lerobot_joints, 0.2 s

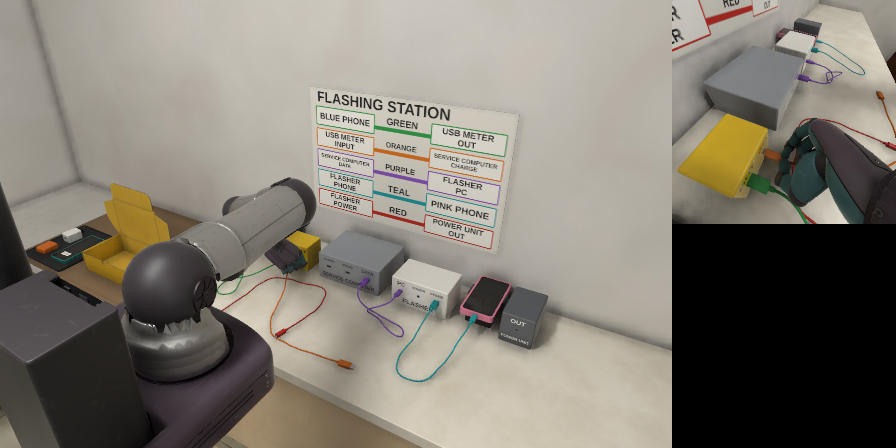R joints -12 97 64 53 68 -84 -7, 644 283 965, 44 16 -88, 4 -99 -16, 0, tips 17 39 106, 19 54 109, 7 45 63, -10 42 57, -22 41 52. Torso joints 934. Base. Camera -258 -480 1723, 73 50 -47, 56 -83 -2
{"j1.pos": -12.3, "j2.pos": 96.8, "j3.pos": 63.8, "j4.pos": 53.5, "j5.pos": 67.7, "j6.pos": -84.4, "j7.pos": -7.3, "grip.pos": 0, "thumb_x.pos": 17.5, "thumb_y.pos": 39.2, "thumb_z.pos": 105.9, "index_x.pos": 19.0, "index_y.pos": 53.9, "index_z.pos": 108.7, "middle_x.pos": 6.8, "middle_y.pos": 44.5, "middle_z.pos": 63.0, "ring_x.pos": -10.3, "ring_y.pos": 41.7, "ring_z.pos": 56.8, "little_x.pos": -21.6, "little_y.pos": 40.9, "little_z.pos": 51.5, "t1.pos": 934.3, "forward.pos": 0.0, "left.pos": 0.0, "turn_left.pos": 0.0}

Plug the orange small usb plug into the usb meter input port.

{"j1.pos": -12.9, "j2.pos": 96.9, "j3.pos": 64.0, "j4.pos": 51.5, "j5.pos": 67.7, "j6.pos": -83.9, "j7.pos": -8.6, "grip.pos": 1, "thumb_x.pos": 20.0, "thumb_y.pos": 53.7, "thumb_z.pos": 96.9, "index_x.pos": 21.9, "index_y.pos": 38.5, "index_z.pos": 98.0, "middle_x.pos": 6.8, "middle_y.pos": 44.6, "middle_z.pos": 62.9, "ring_x.pos": -10.6, "ring_y.pos": 41.9, "ring_z.pos": 56.6, "little_x.pos": -21.6, "little_y.pos": 41.9, "little_z.pos": 50.6, "t1.pos": 934.4, "forward.pos": 0.1, "left.pos": 0.0, "turn_left.pos": 0.0}
